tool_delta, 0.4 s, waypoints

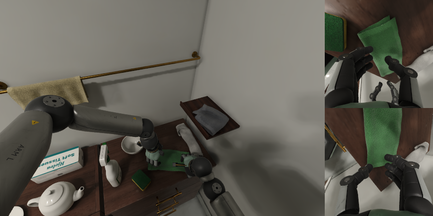R 133 725 333, -8 89 45, -1 -45 89, 28, tips 0 -24 145, 23 22 147, 0 22 147, -23 22 147. L -27 705 369, 13 98 17, 46 -21 86, 28, tips 0 23 145, 23 -22 147, 0 -22 147, -23 -22 146. Base. Head -8 42. Camera 809, 0 67 74, 100 0 0

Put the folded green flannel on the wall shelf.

R502499495500502498501t500500500i500500500m500500500r500500500 L497506500503496510501t500500500i500500499m500499500r500500500
